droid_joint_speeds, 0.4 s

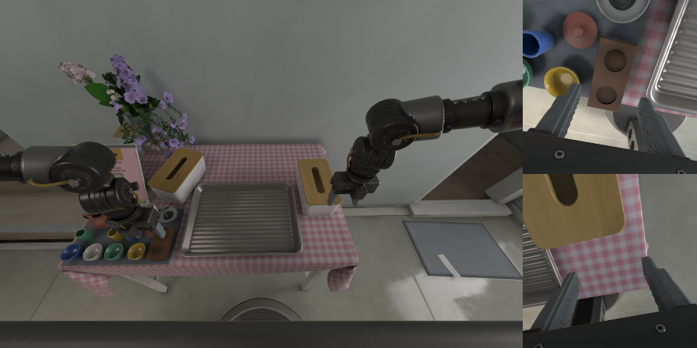R joints 106 36 -121 120 -65 1 -12, 451 -257 161, 0 0 -100, 4 -100 0, 68. L joints 92 55 -112 133 -74 -13 -15, 364 339 115, 0 0 -100, 0 -100 0, 62. Torso joints 736. Base. Head 0 50. Camera 127 0 679, 64 0 -77, 0 -100 0

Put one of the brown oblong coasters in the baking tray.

[0.00, 0.00, 0.00, -0.01, 0.00, 0.00, 0.00, 0.38, -0.09, -0.01, -0.01, -0.07, 0.05, -0.08, -0.06, 0.44, 0.000, 0.000, 0.000, 0.000, 0.00, 0.00]
